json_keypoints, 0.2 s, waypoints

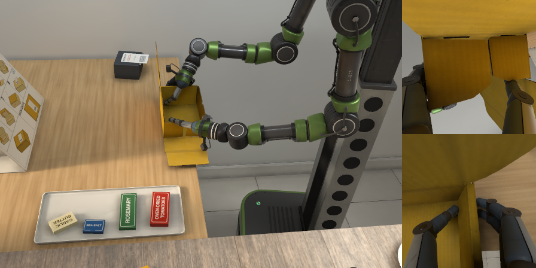R 614 -109 31, 57 10 -82, 17 -99 -1, 30, tips 0 -27 146, 12 20 146, -12 20 147. L 508 65 59, 49 -80 -35, 87 43 25, 126, tips 0 75 145, 12 -74 146, -12 -74 147. Base. Camera 463 1388 1096, 0 -77 -64, -100 -4 5
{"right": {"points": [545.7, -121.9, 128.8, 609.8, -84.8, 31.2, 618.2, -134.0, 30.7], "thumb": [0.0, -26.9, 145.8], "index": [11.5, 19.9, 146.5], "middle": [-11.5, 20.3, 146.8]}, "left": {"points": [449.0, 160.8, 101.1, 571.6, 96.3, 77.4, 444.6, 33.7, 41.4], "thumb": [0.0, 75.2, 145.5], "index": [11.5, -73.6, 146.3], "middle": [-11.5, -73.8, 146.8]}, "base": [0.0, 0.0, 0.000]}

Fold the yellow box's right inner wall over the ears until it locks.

{"right": {"points": [547.0, -123.4, 128.5, 611.6, -89.0, 30.8, 619.0, -133.1, 30.4], "thumb": [0.0, -25.6, 145.8], "index": [11.5, 15.0, 146.5], "middle": [-11.5, 15.3, 146.7]}, "left": {"points": [450.5, 160.9, 91.7, 566.9, 92.2, 63.6, 446.0, 35.0, 35.2], "thumb": [0.0, 67.5, 148.2], "index": [11.5, -74.1, 146.3], "middle": [-11.5, -73.2, 147.1]}, "base": [0.0, 0.0, 0.001]}
